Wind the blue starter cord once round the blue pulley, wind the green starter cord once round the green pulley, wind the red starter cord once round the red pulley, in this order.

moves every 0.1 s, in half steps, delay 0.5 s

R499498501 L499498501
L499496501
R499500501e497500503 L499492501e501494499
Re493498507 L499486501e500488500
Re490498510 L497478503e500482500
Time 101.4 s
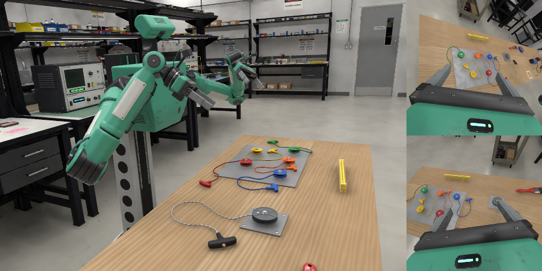C516 R504545486579560485489489401110e405582468 L558547614537558427432463437110e547575725

Re489496512 L497474503e500476500
Re486494514 L497468500e500470500
R497500500e483492517 L499464501e501466499
Re481492520 L499460501e501464499
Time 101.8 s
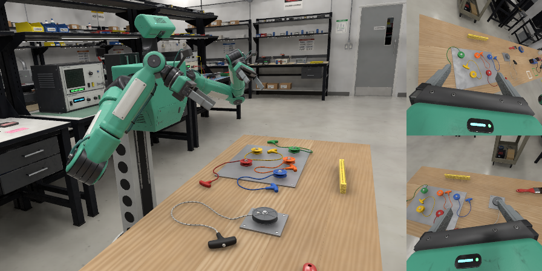C516 R504546486578560485489489401110e405582469 L558546614537558427432463437110e547574725

Re481490520 L499458501e500460500
R499500501e481488523 L497454500e501458499
Re481488523 L499456501e501458499
Re481488523 L499454501e501458499
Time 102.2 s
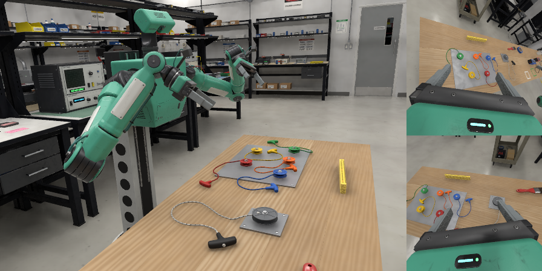C516 R504545485579560485489489401110e402580472 L558540614537558427432463437110e547568725

Re482486524 L499456501e500460500
Re482486524 L497458503e497462500
Re484486523 L497464503e497464500
Re488486519 L499468501e500468500
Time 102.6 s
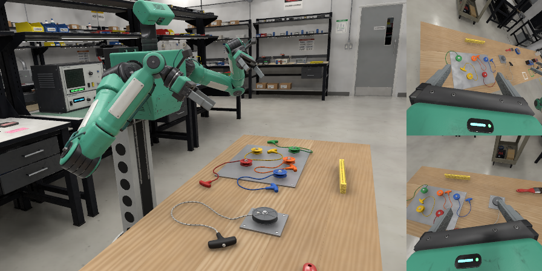C516 R504546485579560485489489401110e397578476 L558531614537558427432463437110e547559724

Re489488514 L497472500e501474499
Re493490510 L499476501e501480499
R499496501e496492507 L499482501e501486499
Re499496504 L499490501
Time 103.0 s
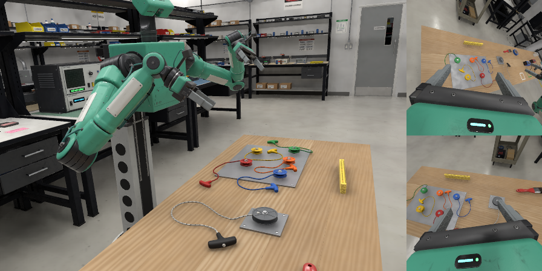C516 R504546485579560485489489401110e393575481 L558522614537558427432463437110e547550725

hold
hold
hold
R511520503500498500496
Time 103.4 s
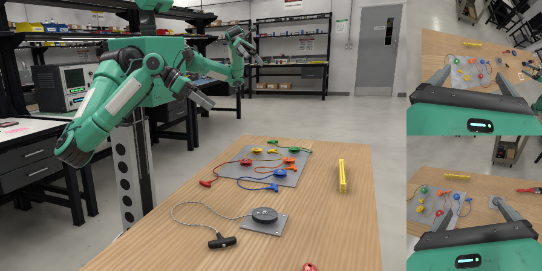C516 R504546485579560485489489401110e391573484 L558518614537558427432463437110e547546725

R528546502503496500488
R545570502503494500500
R555584503504494498490
R560594504506492500500
R561596503506492500490
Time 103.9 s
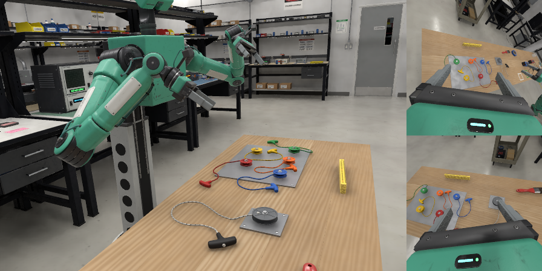C516 R504546485579560485489489401110e391574485 L558517614537558427432463437110e547545725

R561598503504492498500
R560598504504492498491
R560598504506492500500
R560596504506492500492e539530529
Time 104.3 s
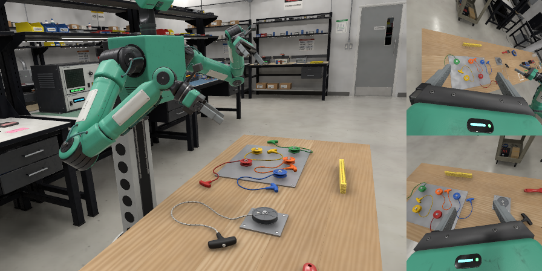C516 R514561486579560490493492401088e394581490 L558517614537558427432463437110e547545725

R557596504504492498500e539528529
R551588504504492498497e537524525
R538572503503494500500
R524550504503496500500
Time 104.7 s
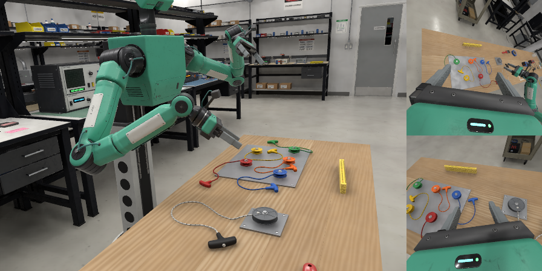C516 R527582486580560497499496400069e400587496 L558517614537558427432463437110e547545725

R511526503
hold
hold
hold
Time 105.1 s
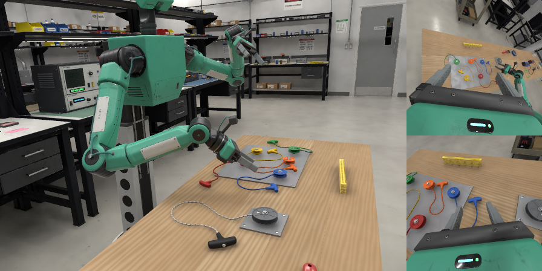C516 R539601487580560504505499400058e407592501 L558517614537558427432463437110e547545725

hold
hold
R497496500
hold
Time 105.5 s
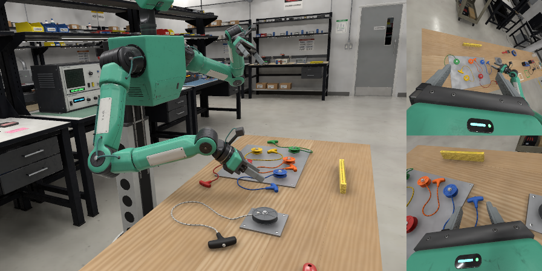C516 R541606487580560505506500400058e408593502 L558517614537558427432463437110e547545725

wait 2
R513508501500500500472
R526520502
R530528501
R527528501
R520526500500498500500
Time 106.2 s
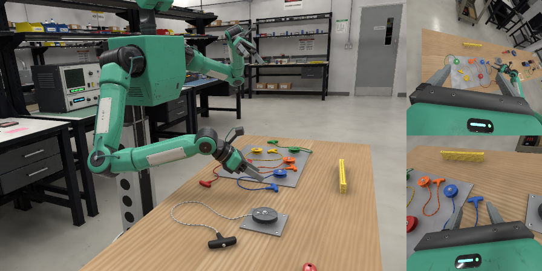C516 R541606487580560505506500400058e408593502 L558517614537558427432463437110e547545725

R513526501
R508520500
R504516501
R501508501
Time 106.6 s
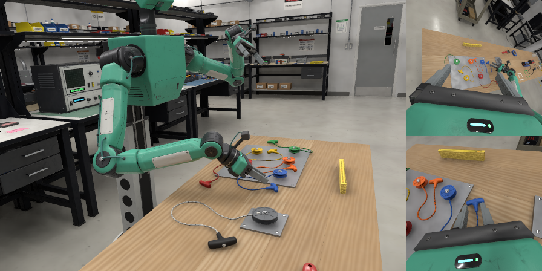C516 R547611487580560505506500400030e413594503 L559517614537558427432463437110e547545725

R499502501
hold
R497498500500500500470
hold
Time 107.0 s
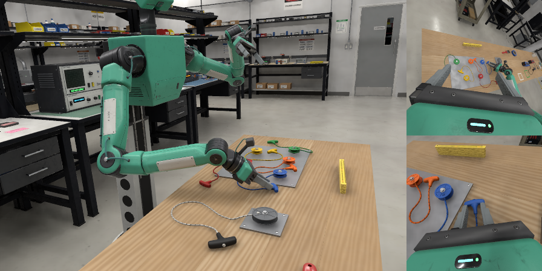C516 R550616487580560506507500400030e416595504 L558517614537558427432463437110e547545725

hold
hold
hold
hold
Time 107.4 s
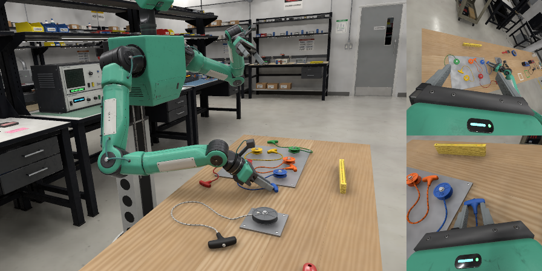C516 R550616488580560506507500400022e416595504 L558517614537558427432463437110e547545725

R496474496499502499500
R491448489499506499500
R477430467501510499500
R460428443501514499500
R447440419500520497500
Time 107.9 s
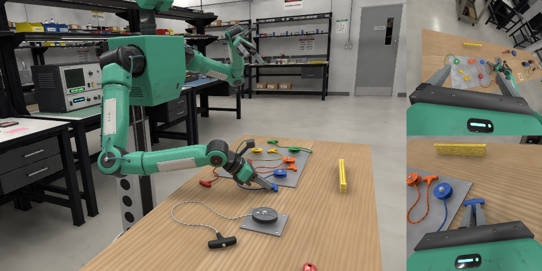C516 R550616487580560506507500400009e416595504 L558517614537558427432463437110e547545725

R446458406500526494500e466490489
R447474397500528494500e472496498
R452482391498530496500e480496498
R466490388498530496500
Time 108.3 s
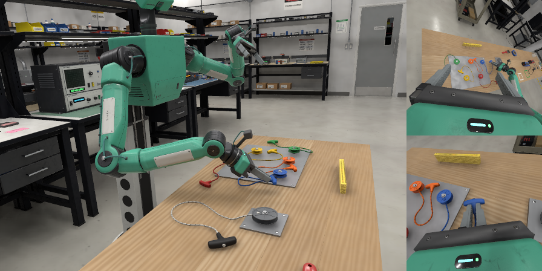C516 R545604481580560501501500400009e412592501 L559517614537558427432463437110e547545725

R485492389497530494500
R525496405498524496500
R563496425499520499500
R594494448499516499500
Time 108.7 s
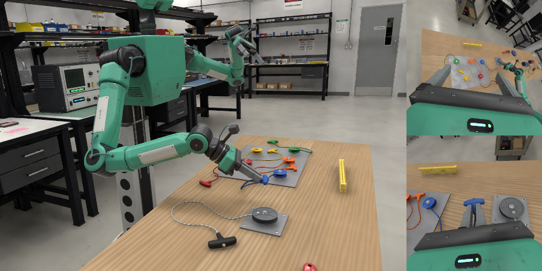C516 R535598460581557485482500402009e406590499 L558517614537558427432463437110e547545725

R604492469499512499500
R593490484497508497500
R576488493
R551492499499502499500
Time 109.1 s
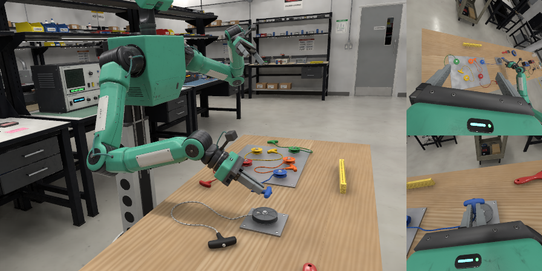C516 R539597439578555471465500406009e415589497 L558517614537558427432463437110e547545725

R530494501
R511496503
R504496501
hold
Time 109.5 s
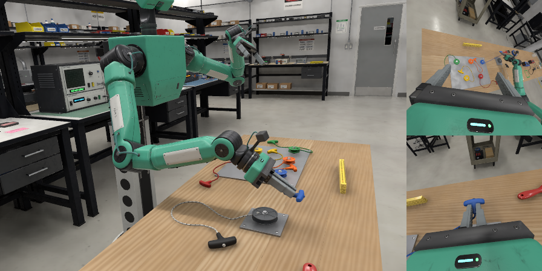C516 R558596434577553465459500409009e435586497 L559517614537558427432463437110e547545725

hold
R520496502
R544494503499500499500
R574490510
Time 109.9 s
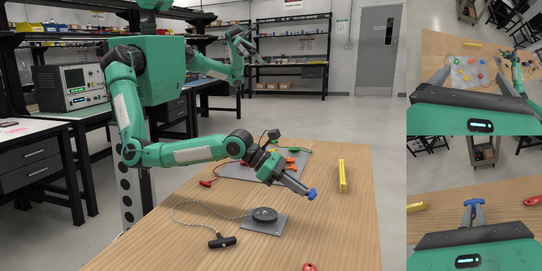C516 R562595434577553465458500409009e439585497 L558517614537558427432463437110e546545725

R594488518500500497500 L499498501
R605484529498500496500e601466527
R606486540498498496500
R603490551497494497500
